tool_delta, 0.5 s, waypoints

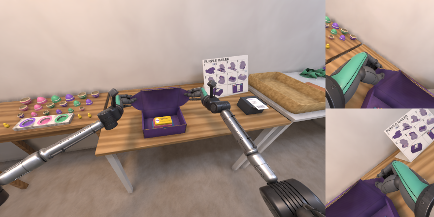R 139 377 574, -79 36 50, 53 -1 85, 0, tips 15 37 124, 21 49 125, 4 52 124, -12 60 121, -29 52 110. L -158 380 524, 63 35 69, 74 1 -68, 0, tips 15 -38 124, 21 -51 124, 4 -54 125, -12 -59 121, -27 -52 109. Base. Head 0 35. Camera 560, 0 65 76, 100 0 0

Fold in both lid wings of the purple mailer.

R501501500500501500500t505532484i498484492m501492496r500498499l503497499 L500500499500500500500t504469485i498515493m500510495r500504499l500503499 B500500500 E501501
